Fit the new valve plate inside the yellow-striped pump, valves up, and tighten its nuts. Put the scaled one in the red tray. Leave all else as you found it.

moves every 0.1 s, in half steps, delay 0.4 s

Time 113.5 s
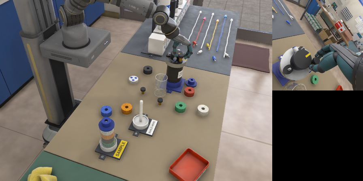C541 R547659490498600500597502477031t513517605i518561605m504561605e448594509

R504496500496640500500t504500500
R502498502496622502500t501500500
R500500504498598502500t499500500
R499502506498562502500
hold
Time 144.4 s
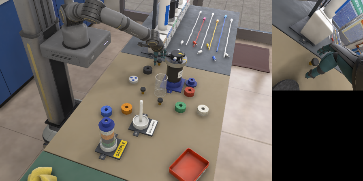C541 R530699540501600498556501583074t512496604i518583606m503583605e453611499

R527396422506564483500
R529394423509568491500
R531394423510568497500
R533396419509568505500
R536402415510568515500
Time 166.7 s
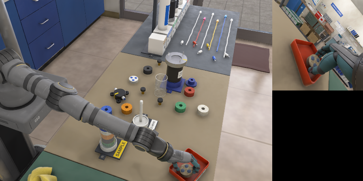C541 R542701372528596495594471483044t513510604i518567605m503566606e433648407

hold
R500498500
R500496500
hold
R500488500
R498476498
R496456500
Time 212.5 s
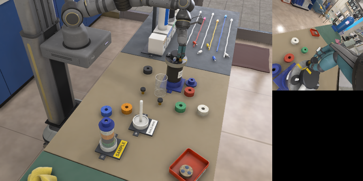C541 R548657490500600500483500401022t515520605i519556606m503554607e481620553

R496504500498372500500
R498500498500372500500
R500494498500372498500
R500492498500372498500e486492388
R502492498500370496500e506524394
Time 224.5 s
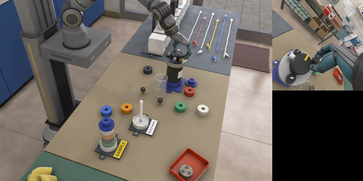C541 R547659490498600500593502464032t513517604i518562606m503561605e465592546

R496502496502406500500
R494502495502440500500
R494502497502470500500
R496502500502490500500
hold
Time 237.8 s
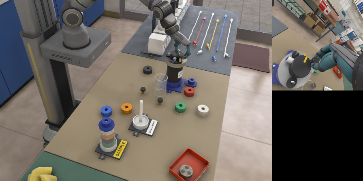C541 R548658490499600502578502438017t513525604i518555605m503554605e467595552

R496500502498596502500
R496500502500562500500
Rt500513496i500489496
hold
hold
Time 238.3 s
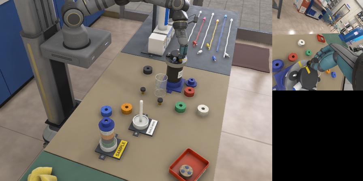C541 R548658489500600501494501400017t513524604i518554605m503553605e480617556

hold
Rt500510498i499491498m501497499
R498498502500496502500t500503499i499497499m500499499
R498498502500494502500t500499500i500501500m500501500
R498498502500488500500t500499500i500501500
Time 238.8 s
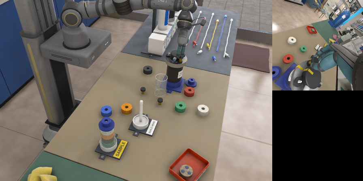C541 R548658489500600500467500406017t514524604i519554605m503553605e482622544

R500498500502470498500t500498500i500501500m500502500
R500498500502446498500t500497500i500502500m500502500e485470583
R498500500500416500500t499495500i500506499m500506500
R498500500500394500500i499506499
R496500500498380500500
R496500500498374500500i499501500
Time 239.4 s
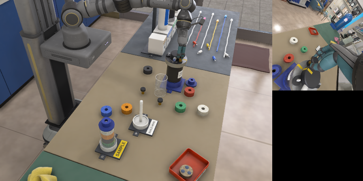C541 R548658490500600501477501403021t514522604i519556606m503555605e481621548

R496502500498372500500t499499500
R496502498500370500500
R498500498500370498500e449424384
R500496498498370498500
R502494498498370496500
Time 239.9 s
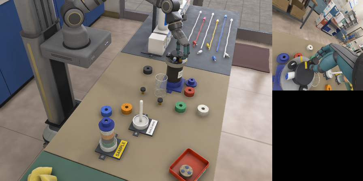C541 R548658490500600501553501415031t513518604i518562605m503561605e473606561

R502494496500370496500
R501494494502368496500
R499498494502372498500
R496500496502386498500
R496502496502406500500
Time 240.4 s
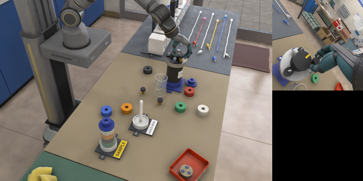C541 R548658490499600500600501492031t513518604i518561605m503561605e464591540

R494502497502440500500
hold
R496500500
hold
hold
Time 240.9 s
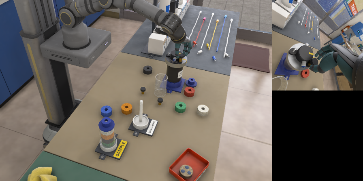C541 R548658490500600500574500568031t513517604i518561605m503561605e469606520

hold
Rt500504500i500496500m500496500
R500500498
Rt500504500i500496500m500496500
R500500498500502500500t500504500i500496500m500496500
R500498500i500496500m500496500
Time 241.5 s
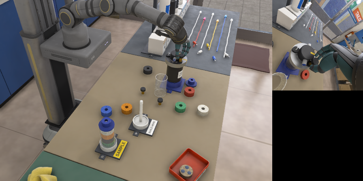C541 R548658490500600500568500573031t513517604i518561605m503561605e470613516

R500498500500506500500t500503500i500496500m500496500
R500498500500514500500t500499500i500498500m500495500
R500498500500528500500t500501500i500499500m501500500e492456531
R500498500500562500500t500506498i500497499m501499499
R500498500500598502500t501513497i500493498m501498499
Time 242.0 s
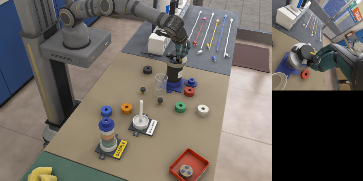C541 R548658489500600500569500572020t513522604i518556605m503555605e470613516

R498498500500624502500t501512497i500494498m500497499
R498500502498634500500t502512497i499494498
R498500502498636500500t503513497i499493498m500496499e483450615
R498500500498636500500t503514496i499492497m500496498
R498500500500636500500m500495498
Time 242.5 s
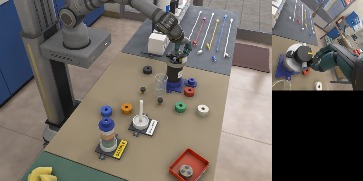C541 R548658489499600501592500540018t512523604i518554605m504553605e467601524

R500500500498636500500i499490497
R500498500496636500500
R502496500496638502500
R502496500496638502500
R502498500496634502500
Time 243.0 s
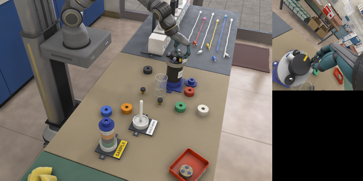C541 R547658489499600502584502446017t513525604i518556605m503554605e465592547

R500498500496618500500
R500500500498596500500
R498500500498562502500
hold
hold
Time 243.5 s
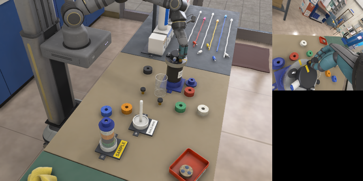C541 R548658489500600501502501400017t513524604i517555605m503553605e478613559

R498498500502502500500
hold
hold
hold
Rt501506499i500495499m500498499
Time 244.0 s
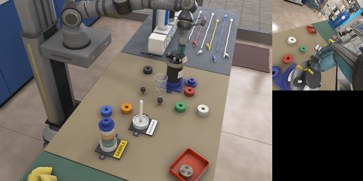C541 R548658489500600499467499406017t512524604i517555605m503554605e482622544

R496498502500498500500t500499500i500499500m500499500
R496498502500496500500i500501500m500501500
R498498502500490500500t500499500i500502500m500502500
R500498500500472500500t500498500i500502500m500503500e492488553
R500498498500448500500t500497500i500502500m500503500
R498498498500416498500t500495500i500505500m500506500
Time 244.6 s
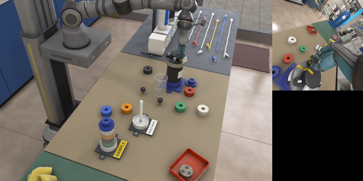C541 R548658489500600500468500405019t512523604i518556605m503554605e482622544

R496498498500394498500i500504500
R496500500500378500500i500502500
R496502498500374500500
R496504496500372500500e439392447
R496502496500372498500
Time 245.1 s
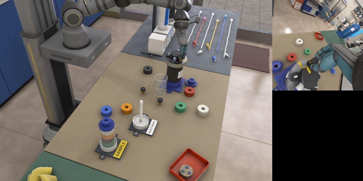C541 R548658490500600501501501400028t512519604i518560605m503559605e480617556

R498498498498370498500
R500496498498370498500
R502496496498370498500e485496386
R503494494500370496500t499498501
R503496494502368496500t500499500
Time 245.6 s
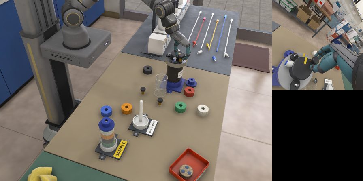C541 R547659490499600502580502440031t513518604i518561605m503562605e468596554

R501496494502372496500
R498500496502386498500
R496500496502406500500
R494502497502440500500
hold
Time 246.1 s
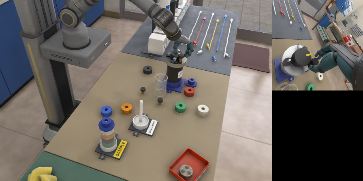C541 R548658490499600499596501529032t513517605i518561605m503562605e465595531

hold
hold
hold
Rt500502500i500497500m500497500
Rt500504500i500495500m500495500
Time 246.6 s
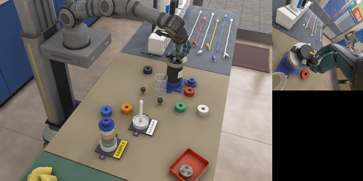C541 R548658489500600500568500573032t513517604i518561605m503562605e470613516

Ri500495500
R500500500500502500500t500504500i500495500m500495500
Rt500503500i500494500m500495500
R500498500500506500500t500503500i500494500m500495500
R500498498500514500500t500504500i500500499m500495500
R500498498500530500500t500499500i500501499m500495500
R500500498500564502500t500504499i499494498m500499499e479418560
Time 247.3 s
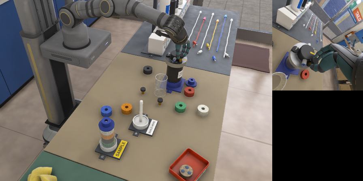C541 R548658489500600500569500573023t513521604i518556605m503557605e470614515

R498500500500598502500t501512497i499487497m501497498
R496500500498624502500t502517495i499486496m501496497
R494500499498636500500t503518494
R494500499498638500500t505520494i499486496m500495498e481450615
R494502499500638500500t506521493i499484495m500494498
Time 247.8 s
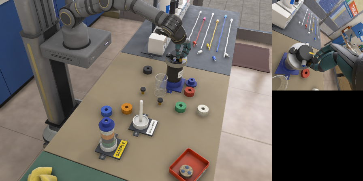C541 R548658489500600500579500561020t513521604i518555605m503552606e469606520

R496502500500638500500t506521493i499482494m500493497
R498502500498638500500i499481493
R500500502496638502500
R500498502496638502500
R500498504496626502500
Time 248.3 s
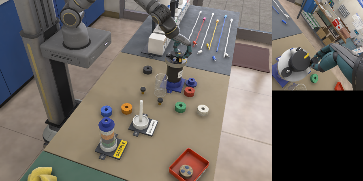C541 R548658489499600501596501471016t511524604i518554606m503552605e464591542

R500498502496612502500t508520493
R498500502498596502500t511520493
R498500502500582502500
R498500502500566502500t514520493
R498500502500548500500
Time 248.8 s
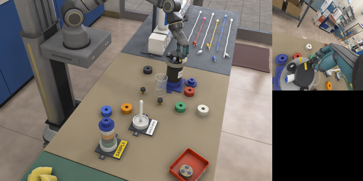C541 R548658489500600501530501404015t508525604i520552606m503552605e475608561

R496500502500530500500t515521492m500492497
hold
Rt517521492
hold
hold
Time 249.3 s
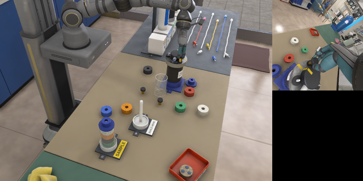C541 R548658489500600500474500404014t506525603i520551606m503553605e481621548

hold
Rt509511497i497491497m501497499
R500498502t499500500i500499500m500501500
Rt500499500i500501500
Rt500498500i500501500m500502500
Rt501498500i500501500m500502500
Rt501497500i500502500m500502500
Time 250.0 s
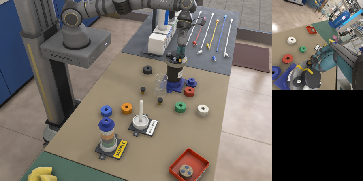C541 R548658489500600499468499405014t507525603i521552606m503551605e482622545

Rt503492501i499509499m500509500
Rt504487501i500515498m500513500
Rt504490501i497513498
Rt503494500i497506499m501507500
Rt502498500i497500500
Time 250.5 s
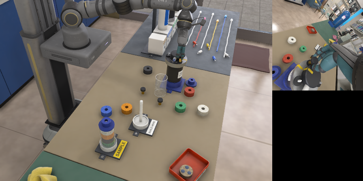C541 R548658490500600500467500405020t507523603i521556606m503555605e482622545

hold
R498494498i500499501
R498484498
R498474498
R500468500
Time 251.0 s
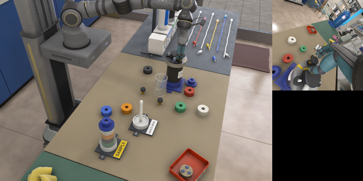C541 R548658490500600500468500405044t512512604i518568605m503568605e482622545

R500472500500488500500
R500482498500464500500e493474562
R500492500502442500500e481462595
R498496500500426500500e475454596
R498498500500408500500
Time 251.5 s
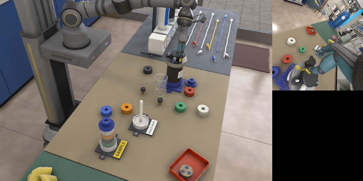C541 R548654490500600500468500405044t512511604i518568606m504568605e481621543

R498500498500386500500
R496500498500370500500
R496502498500362500500
R496502498500360498500
R498500498500360498500e448430388
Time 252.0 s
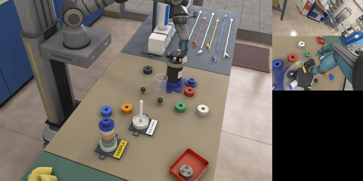C541 R548652490500600501515501401044t512511604i518568606m504568605e478613558

R500494498498358496500
R502492498498358496500
R502492496500358496500
R500494496502360498500
R499498494502394498500
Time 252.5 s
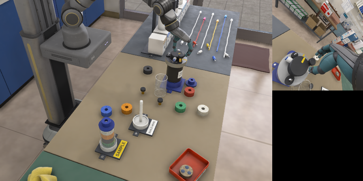C541 R547654490498600501591502459044t512511604i518568606m504568605e465592549

R495500493502438498500
hold
R496500500502494500500
hold
hold
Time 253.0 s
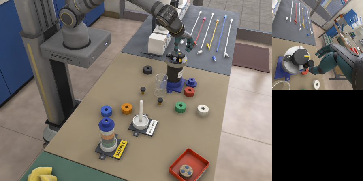C541 R548652490500600499588501548044t512511604i518568606m504568605e466599526

R482494496498500496500
R460484496497500492500
R428470494493498487500e448426532
R402460493492498485500
R382454493492496485500
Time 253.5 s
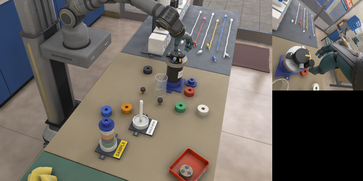C541 R548653490500600500585500553044t512511604i518568606m504568605e467601523

R370450490492496485500
R364450491491494491500
R363458487
R369490485496496502500
R383532481498496504500
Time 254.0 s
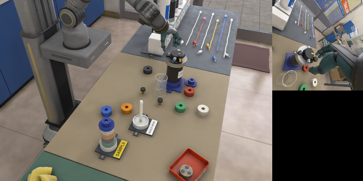C541 R531646488510599495584494554044t512511604i518568606m504568605e455587529

R422580479498494504500
R460614479499494506500
R494634481503494508500
R512642483509496513500
R520644484510496515500e590562448
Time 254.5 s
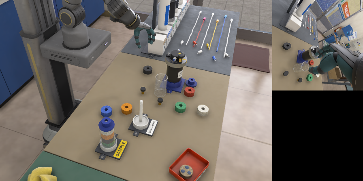C541 R504643486513599491582494557044t512511604i518568606m504568605e436576534

R522642484510496515500e588574447
R520634486508496515500
R518624486509498511500
R511596491505500507500
R507568495
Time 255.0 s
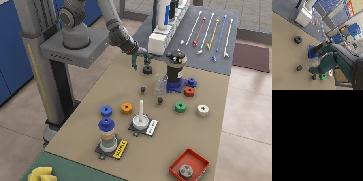C541 R503671482506600496580498560044t512511604i518568606m504568605e447583526

R502538498
R500522500
hold
R500504500
hold
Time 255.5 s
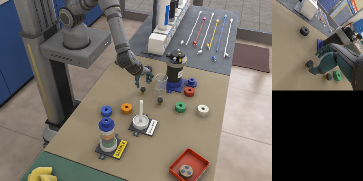C541 R506693480500600500579500561044t512511604i518568606m504568605e460597517

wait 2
R498508498t501505500i500495500m500495500
R498516498
R498522498i500495500m500495500
R500522498t500504500i500494500m500495500
R500518498t500504500i500494500m500495500
R500512498i500494500m500495500
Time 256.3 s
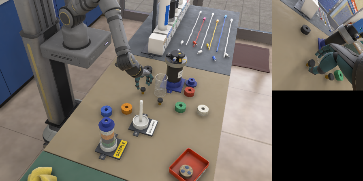C541 R506695480500600500579500561043t512512604i518567606m504567605e460599516

Rt500504500i500494500m500495500
Rt500504500i500494500m500495500
Rt500504500i500494500m500495500
Rt500504500i500493500m500495500
Rt500499500i500498499m500495500
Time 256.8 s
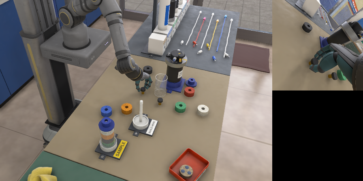C541 R505700480500600500579500561028t513518604i518558606m504559605e461601514

Rt500502500i500497499m500499500
Rt500508498i499495498m500499499
Rt501514497i499492498m500499499
R500494500t501512497i499493498
R500486500i500492498m500497499
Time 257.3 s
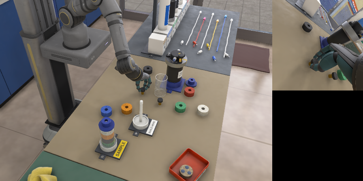C541 R505700480500600500579500561019t513520605i518552606m504553606e461601514

R500474500
R500466500m500496498
R500464500t501511497i499491497
R500468500
R500476500
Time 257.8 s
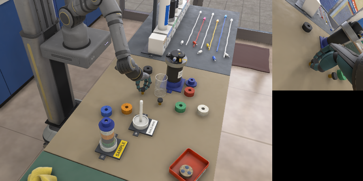C541 R505699480500600500579500561018t513522604i518551606m503553605e461601514

R500486500
R500492500
hold
hold
hold
